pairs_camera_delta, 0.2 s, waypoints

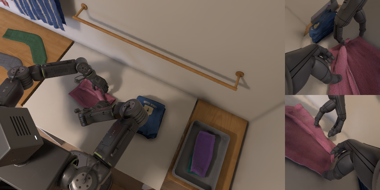R -235 81 1234, 0 32 95, 52 -81 27, 51, tips 12 8 104, 18 71 105, 3 71 106, -11 71 102, -23 73 92. L -255 -23 1266, -12 51 85, -93 -36 8, 44, tips 12 -11 105, 18 -67 105, 3 -68 105, -11 -68 102, -23 -70 92. Base. Camera 1999, 8 -42 -90

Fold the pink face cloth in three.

R: position x=+0 y=+0 z=+0 thumb thumb_x=+0 thumb_y=+0 thumb_z=+0 index index_x=+0 index_y=+0 index_z=-1 middle middle_x=+0 middle_y=+0 middle_z=+0 ring ring_x=+0 ring_y=-1 ring_z=+0 little little_x=+0 little_y=+0 little_z=+0 | L: position x=+0 y=+6 z=+10 rotation rx=+0.1 ry=-0.1 rz=-0.1 grip=-1 thumb thumb_x=+0 thumb_y=+0 thumb_z=+0 index index_x=+0 index_y=+0 index_z=+0 middle middle_x=+0 middle_y=+0 middle_z=+0 ring ring_x=+0 ring_y=+0 ring_z=+0 little little_x=+0 little_y=+0 little_z=+0 | base forward=+0 left=+0 turn_left=+0.0
